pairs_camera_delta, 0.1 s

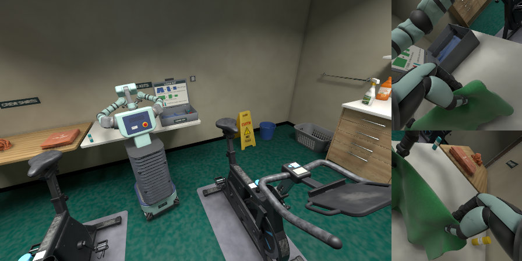R -766 -260 2077, 6 89 45, -95 19 -24, 5, tips 15 24 105, 19 42 105, 4 41 106. L -721 -197 1945, 10 89 45, -95 23 -23, 4, tips 12 -22 105, 18 -37 104, 3 -40 105. Base. Camera 822, -8 -89 -46

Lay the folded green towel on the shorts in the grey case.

R: position x=-1 y=-4 z=-15 rotation rx=-0.9 ry=-2.3 rz=+0.7 grip=-5 thumb thumb_x=+3 thumb_y=+35 thumb_z=-17 index index_x=-5 index_y=-25 index_z=-15 middle middle_x=+1 middle_y=-12 middle_z=-7 | L: position x=+2 y=-5 z=-13 rotation rx=-0.8 ry=-1.9 rz=+0.9 grip=-4 thumb thumb_x=+6 thumb_y=-38 thumb_z=-18 index index_x=-3 index_y=+20 index_z=-13 middle middle_x=+1 middle_y=+10 middle_z=-6 | base forward=+0 left=+0 turn_left=+0.0
